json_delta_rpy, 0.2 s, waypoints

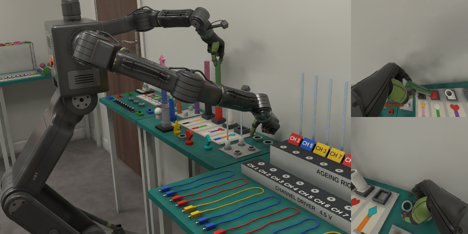R 643 -230 793, -10 55 -83, 99 16 -1, 28, tips 15 17 124, 15 76 125, 7 43 74, -10 40 66, -22 39 60. L 608 34 1027, 0 1 -100, -84 -54 -1, 9, tips 16 -30 124, 16 -64 125, 7 -45 63, -10 -42 56, -22 -42 51. Base. Camera -184 -1518 1352, 34 89 -31, 93 -37 -6

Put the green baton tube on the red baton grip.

{"right": {"position": {"x": 0.0, "y": 0.2, "z": 0.0}, "thumb": {"thumb_x": 0.1, "thumb_y": 0.7, "thumb_z": 0.0}, "index": {"index_x": -0.1, "index_y": -0.4, "index_z": -0.4}, "middle": {"middle_x": 0.0, "middle_y": 0.0, "middle_z": 0.1}, "ring": {"ring_x": 0.0, "ring_y": -0.1, "ring_z": -0.2}, "little": {"little_x": 0.2, "little_y": 0.0, "little_z": 0.1}}, "left": {"position": {"x": -0.8, "y": -0.6, "z": -5.2}, "grip": 0.00, "thumb": {"thumb_x": 1.5, "thumb_y": -11.9, "thumb_z": -3.2}, "index": {"index_x": 1.0, "index_y": 11.2, "index_z": -3.5}, "middle": {"middle_x": 0.0, "middle_y": 0.8, "middle_z": 0.6}, "ring": {"ring_x": -0.2, "ring_y": -0.2, "ring_z": -0.1}, "little": {"little_x": 0.4, "little_y": 0.0, "little_z": -0.1}}}
